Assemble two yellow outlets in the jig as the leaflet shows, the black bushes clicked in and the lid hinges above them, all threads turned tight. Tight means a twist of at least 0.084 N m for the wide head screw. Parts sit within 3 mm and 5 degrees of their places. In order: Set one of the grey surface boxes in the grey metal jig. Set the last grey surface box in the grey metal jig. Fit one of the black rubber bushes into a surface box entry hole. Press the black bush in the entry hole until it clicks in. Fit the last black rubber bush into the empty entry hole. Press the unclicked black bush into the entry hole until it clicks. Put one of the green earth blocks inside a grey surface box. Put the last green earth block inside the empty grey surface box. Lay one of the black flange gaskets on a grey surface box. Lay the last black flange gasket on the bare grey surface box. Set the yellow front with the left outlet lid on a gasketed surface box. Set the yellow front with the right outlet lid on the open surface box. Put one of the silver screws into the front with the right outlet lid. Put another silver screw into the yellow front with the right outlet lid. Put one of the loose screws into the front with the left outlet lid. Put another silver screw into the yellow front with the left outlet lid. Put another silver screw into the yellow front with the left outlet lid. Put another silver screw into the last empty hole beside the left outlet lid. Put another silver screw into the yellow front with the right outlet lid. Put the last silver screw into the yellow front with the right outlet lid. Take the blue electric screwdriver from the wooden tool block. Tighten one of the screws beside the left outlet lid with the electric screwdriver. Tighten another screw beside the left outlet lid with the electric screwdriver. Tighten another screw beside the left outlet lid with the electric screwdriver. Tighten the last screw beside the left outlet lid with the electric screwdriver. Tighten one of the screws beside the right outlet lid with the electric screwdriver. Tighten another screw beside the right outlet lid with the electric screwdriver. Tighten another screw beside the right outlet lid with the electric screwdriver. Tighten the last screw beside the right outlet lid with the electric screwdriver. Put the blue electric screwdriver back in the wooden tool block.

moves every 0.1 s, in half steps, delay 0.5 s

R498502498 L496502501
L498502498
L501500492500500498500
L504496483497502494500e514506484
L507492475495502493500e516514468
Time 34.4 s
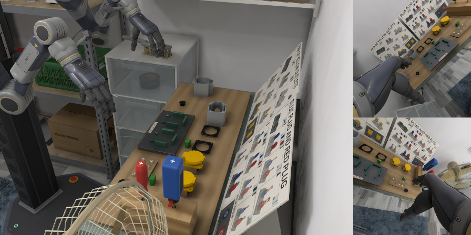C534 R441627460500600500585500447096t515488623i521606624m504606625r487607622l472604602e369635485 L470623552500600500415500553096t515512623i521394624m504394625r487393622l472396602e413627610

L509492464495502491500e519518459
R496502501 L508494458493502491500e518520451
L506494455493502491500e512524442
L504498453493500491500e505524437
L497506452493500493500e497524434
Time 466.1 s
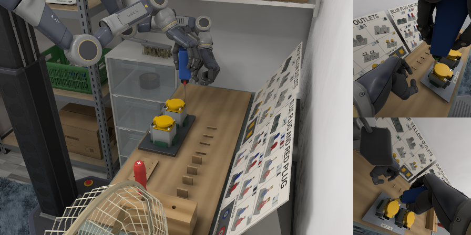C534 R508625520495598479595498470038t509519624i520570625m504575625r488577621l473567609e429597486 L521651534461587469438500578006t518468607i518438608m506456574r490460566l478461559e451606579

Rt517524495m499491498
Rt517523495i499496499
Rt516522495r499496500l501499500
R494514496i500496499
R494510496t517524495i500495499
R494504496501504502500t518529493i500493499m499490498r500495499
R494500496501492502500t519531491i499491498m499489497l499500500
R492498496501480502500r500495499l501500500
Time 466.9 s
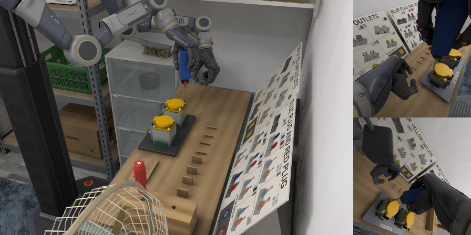C534 R508625520495598479596499471039t509518624i521569625m505575625r487577621l472567609e429597486 L521651534461587469438500578006t518468607i518438608m506456574r490460566l478461559e451606579

R492496496502474499500t517529492i499491498
R493496498502472499500t514528493l501500500
R496496499502472499500
R496496499501472497500t509525494m499491498r501497500
R496494499501472496500t506522495i499490498m499492498
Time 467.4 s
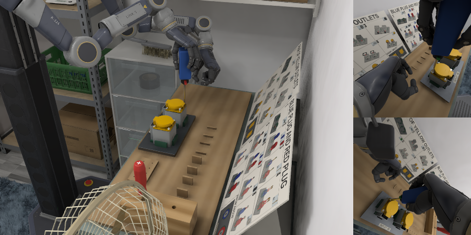C534 R508625519496597478598500481038t513519624i521570625m505575625r487576621l472567609e428598484 L521651534461587469438500578006t518468607i518438608m506456574r490460566l478461559e451606579

R496492499501472497500t503519495i500490498m500493498
R496492499501474497500t499516496i500491498m500494498r501498500
R497494497501476497500t497514497i500492498
R497496497499484498500t496515497i500491498
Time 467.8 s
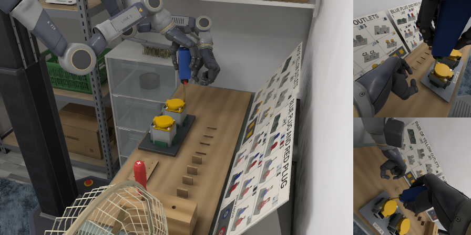C534 R507625519501598478600500507037t522520625i520572626m503573625r487572621l473567609e425601479 L521651534461587469438500578006t518468607i518438608m506456574r490460566l478461559e450606579

R495500497500492500500t495519496i500488498m501493498r500498499
R496500501500496500500t495522495i500487497r500497499
R497500499500498500500t495522495
Rt495521495i500488497r501498500
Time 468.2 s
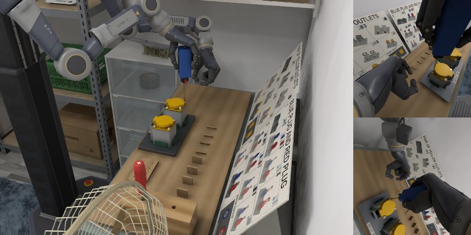C534 R507623519506598479597499525037t524521624i520573626m503573625r487571621l473567609e423603476 L521651534461587469438500578006t518468607i518438608m506456574r490460566l478461559e450606579

Rt495520495i500489498
Rt495519496i500490498
Rt495518496m500493498
R496496499i500491498
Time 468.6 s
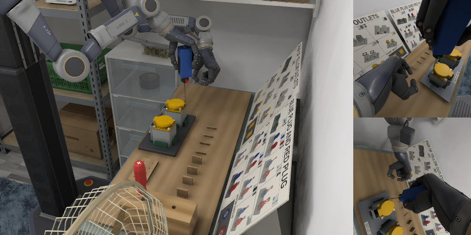C534 R507623519507598479595499530037t520521625i520572626m504573625r487572621l473567609e422604475 L521651534461587469438500578006t518468607i518438608m506456574r490460566l478461559e450606579

R496484499t495517496
R497472499i500492498m500493498
R497472490500514500500
R494480481500528500500t497518496
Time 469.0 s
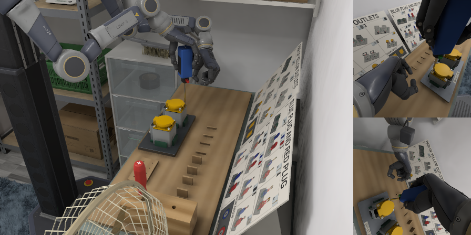C534 R507623519507598479596499529038t518520625i521572626m504574626r487573621l473567609e422604475 L521651534461587469438500578006t518468607i518438608m506456574r490460566l478461559e450606579

R492488475498534501500t497520496i500492499
R492494475498536501500t497520495i500491498r501496499
R492496475500536500500
R492496475500536500500t497519496i500492498
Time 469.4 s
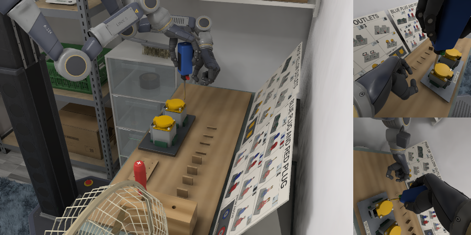C534 R507619518506598479597499525038t516519625i521571625m504574626r487574621l473567609e424602476 L521651534461587469438500578006t518468607i518438608m506456574r490460566l478461559e450606579

R493496473500538500500r501496499
R494498475498536501500
R494504481498526501500
R494512487500516500500
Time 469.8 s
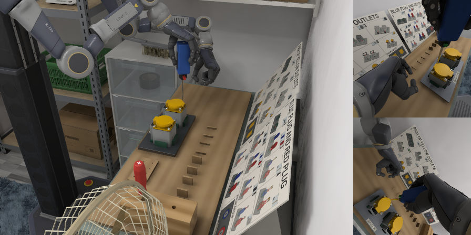C534 R505617513500598478600500499038t516519625i521571626m504574626r487574621l473567609e425602478 L521651534461587469438500578006t518468607i518438608m506456574r490460566l478461559e450606579

R495512491500510500500
hold
R497500499500502500500
R497500499
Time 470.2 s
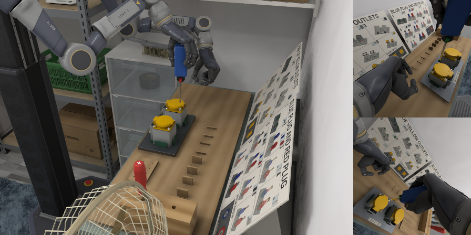C534 R504617508494598479596500473038t515519625i521571625m504574626r488574621l473567609e426600480 L521651534461587469438500578006t518468607i518438608m506456574r490460566l478461559e450606579

hold
hold
R496508499501500496500
R494516500502500493500
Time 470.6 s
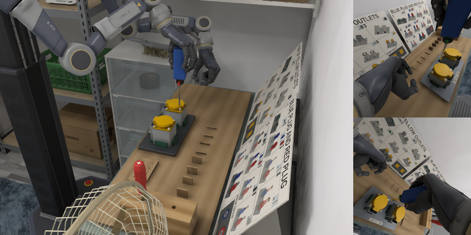C534 R504619507493598479595500468038t515519625i521571625m504574626r488574621l473567609e426601480 L521651534461587469438500578006t518468607i518438608m506456574r490460566l478461559e450606579

R494516500
R495512497
R497510499
R497510499
R497512499
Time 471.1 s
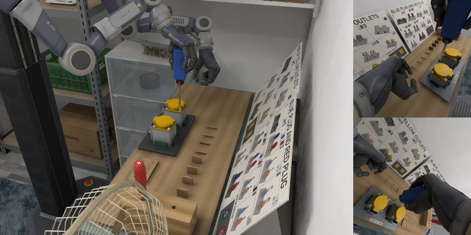C534 R504620507495598480595499468038t515519625i521571625m504574626r488574621l473567609e424602479 L521651534461587469438500578006t518468607i518438608m506456574r490460566l478461559e450606579

R497514499
R495516497
Rt500521495m501492497r500496499
hold
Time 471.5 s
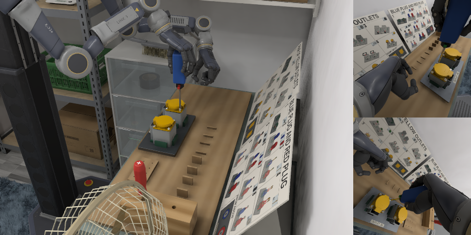C534 R504623507496598480595497468038t515519625i521571625m504574626r488574621l473567609e423603479 L521651534461587469438500578006t518468607i518438608m506456574r490460566l478461559e450606579

hold
Rt501526494i499490498m500491498
R495514497t502529492i499488497m500490497
Rt502530492
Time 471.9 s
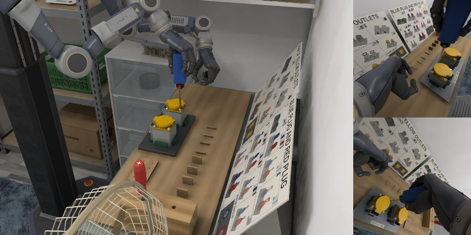C534 R504623507497598480595497468038t513519625i521571625m504574625r488575621l473567609e423603479 L521651534461587469438500578006t518468607i518438608m506456574r490460566l478461559e451606579

R495514497
Rt502529492
R495514497
Rt502527493
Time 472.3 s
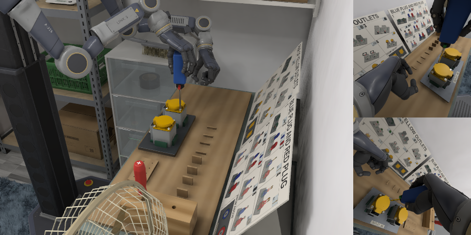C534 R504623507496598480595497468038t514519624i520571625m504574625r487575621l473567609e423603479 L521651534461587469438500578006t518468607i518438608m506456574r490460566l478461559e451606579

R495514497
hold
Rt502526494i500489498
R495514497
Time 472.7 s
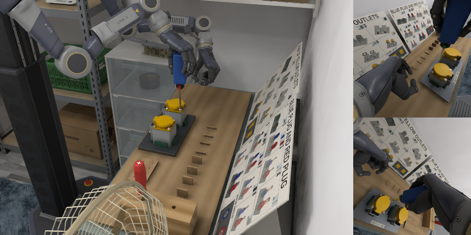C534 R504624507496598480595497468038t514520624i520571625m504574625r487575621l473567609e423603479 L521651534461587469438500578006t518468607i518438608m506456574r490460566l478461559e451606579

hold
R495514497t502525494i500490498m500491498
Rt502524495
Rt502523495i500491498
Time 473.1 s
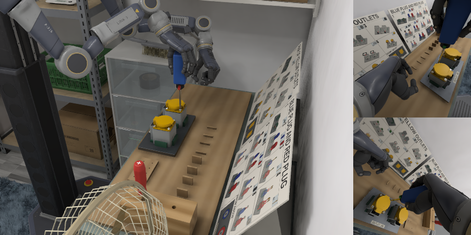C534 R504624507496598480595497468038t514520624i520571625m504574625r487575621l473567609e423603479 L521651534461587469438500578006t518468607i518438608m506456574r490460566l478461559e451606579

R494514496t502522495m500492498r501497500
hold
R495514497t501521495i500492498
hold
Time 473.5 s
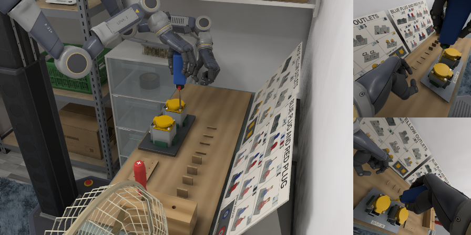C534 R504624507496598480595497468038t514519624i520571626m504574625r487575621l473567609e423603479 L521651534461587469438500578006t518468607i518438608m506456574r490460566l478461559e451606579

R495514497
Rt501524494i500490497m500491497r500496499
Rt502526493i500489497
R495514497t502528493i500488497m500490497
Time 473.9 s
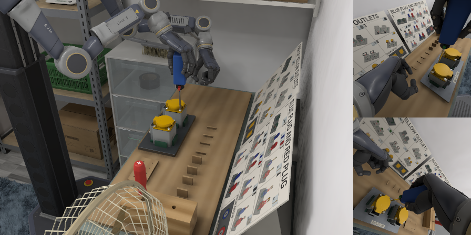C534 R504624507496598480595497468038t515519625i520571626m504574625r487575621l473567609e423603479 L521651534461587469438500578006t518468607i518438608m506456574r490460566l478461559e451606579

Rt502530492i500487497
Rt502530491r501496500
R497514497t502530492m501490497
Rt502529492
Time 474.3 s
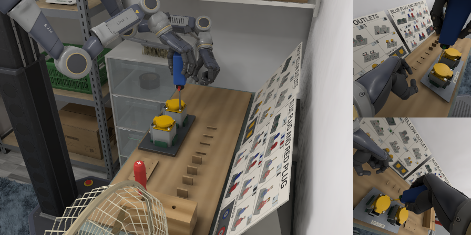C534 R504624507496598480595497468038t515519624i520571625m503574625r487574621l473567609e423603479 L521651534461587469438500578006t518468607i518438608m506456574r490460566l478461559e451606579

R495514497
Rt501527493i500488498
Rt501526494i500489498m500491498
R495514497t501525494
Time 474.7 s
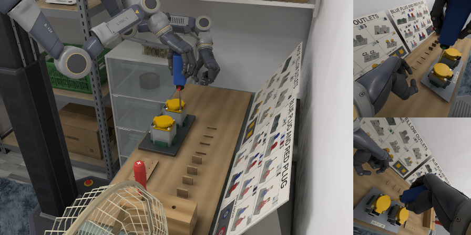C534 R504625507496598480595497468037t515520624i520571625m503574625r487574621l473567609e423603479 L521651534461587469438500578006t518468607i518438608m506456574r490460566l478461559e451606579

Rt501523495i500490498
Rt501522495i500491498m500492498
Rt501520496i500492498r501497499
R495514497i500493498
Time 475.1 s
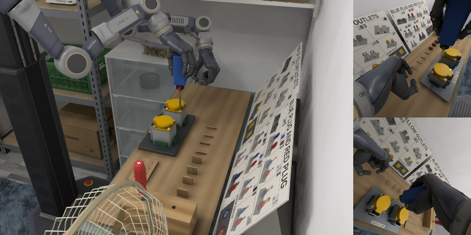C534 R504625507496598480595497468037t515520624i520571625m504574625r487574621l473567609e423603479 L521651534461587469438500578006t518468607i518438608m506456574r490460566l478461559e451606579

Rt502519496
Rt503520496
Rt505522495i500492498r500497500
Rt506525494
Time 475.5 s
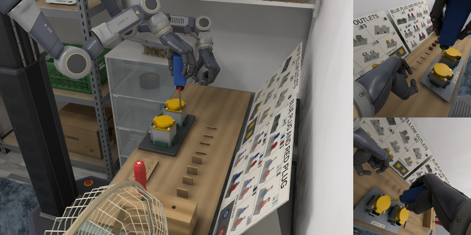C534 R504625507496598480595497469038t514519625i521571625m504574625r487575621l473567609e423603479 L521651534461587469438500578006t518468607i518438608m506456574r490460566l478461559e451606579

Rt507526494i499491498m500490497
Rt511527494r500495499
Rt514528494i499494499l499500500
Rt515527494
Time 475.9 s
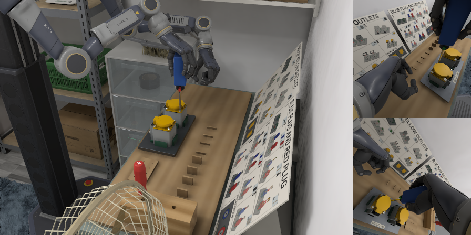C534 R504625507497598480595497469038t512519624i521570625m504574625r487576621l473567609e423603479 L521650534461587469438500578006t518468607i518438608m506456574r490460566l478461559e451606579

Rt516527494m499491498
Rt516526495i500495499r500496500
Rt517526495
Rt517525495
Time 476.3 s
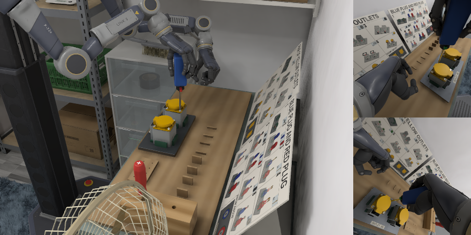C534 R504625507497598480596497471038t508518624i520569625m504574625r487577621l472567609e422603479 L521651534461587469438500578006t518468607i518438608m506456574r490460566l478461559e451606579

R494510496t517524495
R494506496501504502500i499496499e506498494
R492502496501490502500t516523495m499491498
R492498496503476501500
R493498498502470499500t514523495i499494499r500496499
R493498498501470497500t513527493i499492498r500496499
R493496498501468497500t511528492i499490497m500491497r500496499
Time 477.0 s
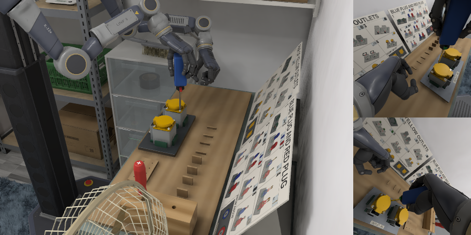C534 R504625507497598479596497471039t509518624i521569625m504575625r487577621l472567609e423603478 L521651534461587469438500578006t518468607i518438608m506456574r490460566l478461559e451606579

R494496500499466498500t508527493m500491497
R496494499499466498500t505526493i500488497
R495494497502468499500t501526493i500486497m500491497r501497500
R495494497502470499500t499525493
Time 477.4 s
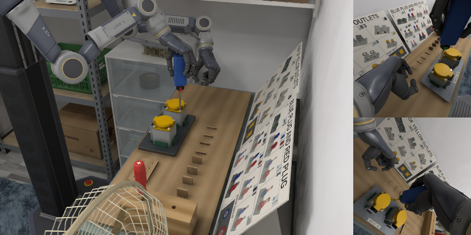C534 R503625507500598479600498492038t516519625i520571625m504574625r487574621l472567609e419606474 L521651534461587469438500578006t518468607i518438608m506456574r490460566l478461559e450607579

R495494497501472497500t496524494
R495496497501482497500t495523494
R496498499500490500500t494522494i501486497
R497500499500496500500t494521495i501487498m501492498
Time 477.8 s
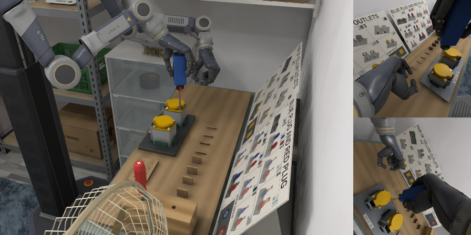C534 R503624507505598480598498518036t524521624i520573625m503573625r487572621l472567609e415608470 L521651534461587469438500578006t518468607i518438608m506456574r490460566l478461559e450606579

Rt494520495
Rt494519496i500488498m501492498
Rt495518496i500490498m501493498
Rt495516496i500491498
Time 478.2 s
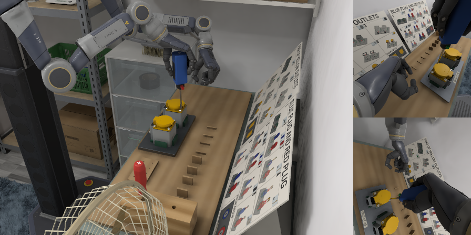C534 R502623507509598482593498536036t522521624i520573625m503573625r487572621l472567609e414608468 L521651534461587469438500578006t518468607i518438608m506456574r490460566l478461559e450606579

Rt495515497i500493498m500494498r501497499
R496496499t496513497i500494499m500494498r501498499
R496486499t497516497i500493499
R497474497t497519496i500492499m500493498
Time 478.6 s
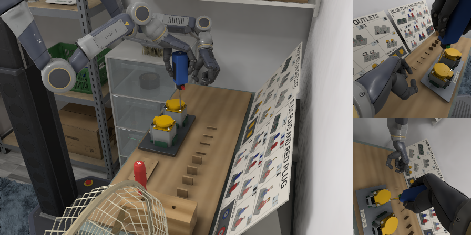C534 R503624506509598482593498536038t518520625i520572626m504573626r487573621l472567609e414608468 L521651534461587469438500578006t518468607i518438608m506456574r490460566l478461559e450606579

R496474489500512500500t497520495i500491498
R494480481500524500500t497519496i500492498
R490488476500530500500t498518496
R491492471498532501500
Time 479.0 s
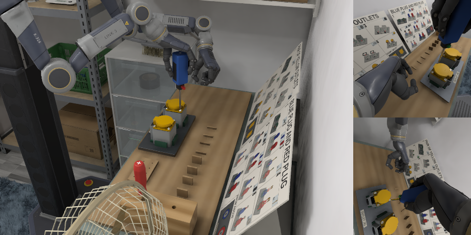C534 R502623506509598482593498536038t516519625i521572626m504574626r487574621l472567609e414608468 L521651534461587469438500578006t518468607i518438608m506456574r490460566l478461559e450606579

R491496471498534501500
R491496473500534500500
R491498471500534500500
R491496471500534500500
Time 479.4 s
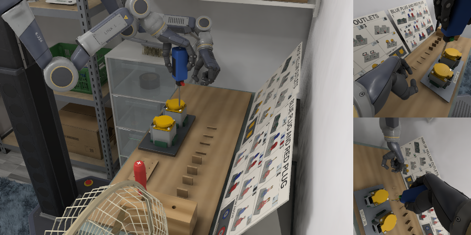C534 R502618504507598481597498525038t515519625i521571626m504574626r487574621l472567609e416607469 L521651534461587469438500578006t518468607i518438608m506456574r490460566l478461559e450606579

R491496471500534500500
R491498471498534501500
R493506479498526501500
R494512487500514500500
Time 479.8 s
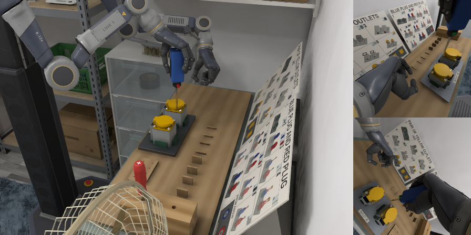C534 R500617497501598480600498496038t515519625i521571626m504574626r487574621l472567609e416607470 L521651534461587469438500578006t518468607i518438608m506456574r490460566l478461559e450606579

R496510493500506500500
R497506497500504500500
hold
hold
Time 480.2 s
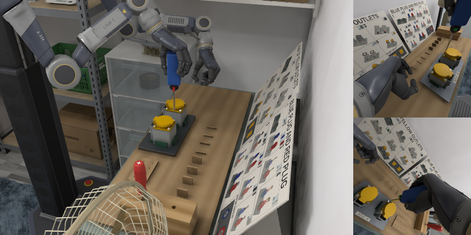C534 R499617491496598480596498473038t515519625i521571626m504574626r487574621l472567609e417607471 L521651534461587469438500578006t518468607i518438608m506456574r490460566l478461559e450606579

hold
R496508501
R496516501499500498500
R494520502
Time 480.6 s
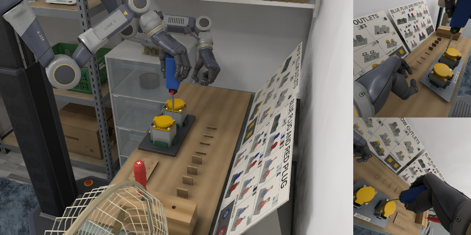C534 R498619490495598480595498468038t515519625i521571626m504574626r487574621l472567609e417607472 L521651534461587469438500578006t518468607i518438608m506456574r490460566l478461559e450606579

R497518503499500498500
R496516501
R496514499499500498500
R497512499
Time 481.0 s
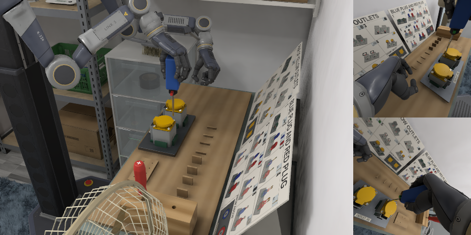C534 R498621491496598480595498468038t515519625i521571626m504574626r487574621l472567609e416608471 L521651534461587469438500578006t518468607i518438608m506456574r490460566l478461559e450606579

R497510499
R497512499t498519496m501492497r500497500
R497516499t498520495i500492498
Rt499522495i500491498m501491497
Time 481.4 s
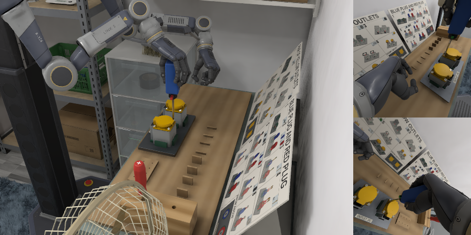C534 R498625491497598480595497468038t515519625i521571626m504574626r487574621l472567609e413609471 L521651534461587469438500578006t518468607i518438608m506456574r490460566l478461559e450606579

R495516497t501525494i500491498
Rt502529492i499488497m500490497r501495499
Rt502530492
Rt504530492m500489497
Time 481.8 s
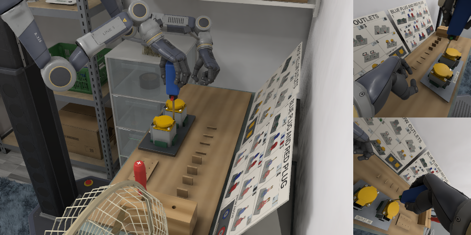C534 R498625491498598480595495468038t513519624i521571625m504574625r487575621l472567609e413608471 L521651534461587469438500578006t518468607i518438608m506456574r490460566l478461559e451606579

Rr500495499
Rt505529493i500489498
Rt507528493i500490498m500490497r500495499
Rt509526494i500492498r500495499
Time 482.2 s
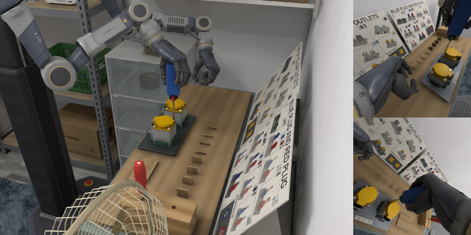C534 R499625491498598480595496469038t512519624i520570625m504574625r487575621l472567609e413609471 L521651534461587469438500578006t518468607i518438608m506456574r490460566l478461559e451606579

Rt511523496i500495499m499491498r500498500
Rt514521496i500498499m499492498
R492512496t515518497i500499500m499493498r500499500
R494508496
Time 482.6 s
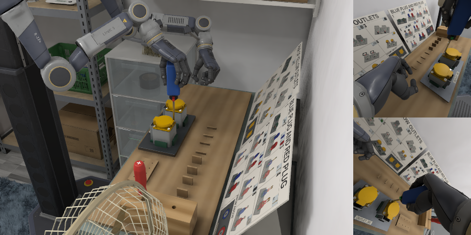C534 R499625491498598479595495470038t508518624i520569625m505574625r487577621l472567609e413609471 L521651534461587469438500578006t518468607i518438608m506456574r490460566l478461559e451606579

R494502496501502502500t516521496i499497499m499492498r499496500
R492498496503490501500t516524495i499494499m499491498
R493496498502476499500t516526494
R493494498502470499500t514527493i499492498m499490497r500495499
R493492498502468499500t512526493
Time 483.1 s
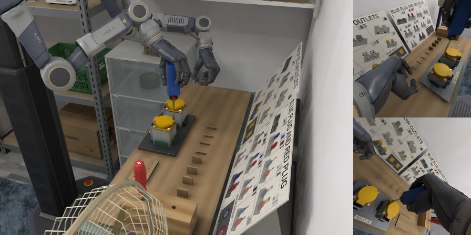C534 R498625491498598479596496471039t508518624i521569625m505575625r488578621l472567609e413609471 L521651534461587469438500578006t518468607i518438608m506456574r490460566l478461559e451606579

R493492498501468497500t509524494
R496492499501468497500t505523495i500490498
R496492499501468497500
R497492499499472498500t500523495i500489498r501498500
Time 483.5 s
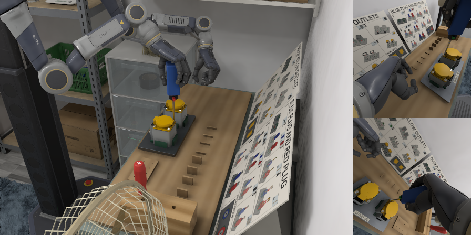C534 R498625491500598479599497488038t515519625i520571625m504574625r486575621l472567609e410610469 L521651534461587469438500578006t518468607i518438608m506456574r490460566l478461559e450607579

R497494497499482498500t498521495m501492498
R496496499502490499500t496518496i500489498m501493498
Rt495516496i501490498
Rt495515497i501491498m500494498
